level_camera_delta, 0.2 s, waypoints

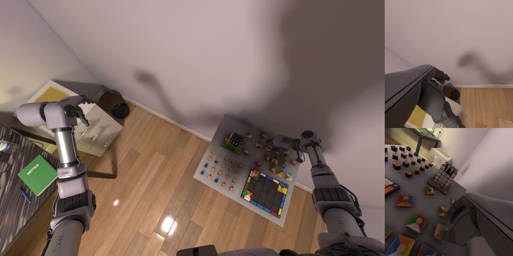R 492 893 219, -1 100 0, -84 -1 54, 23, tips 15 28 124, 22 66 125, 5 66 126, -11 40 66, -27 38 60. L -481 608 313, 0 100 0, 14 0 -99, 96, tips 15 12 123, 26 -105 124, 5 -106 125, -16 -106 122, -40 -102 103. Base. Camera 946, 0 93 36, 100 0 0

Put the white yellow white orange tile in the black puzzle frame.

R504511505500510498499t500500501i500499500m500500500r500500499l500500499 L500501499500500500500
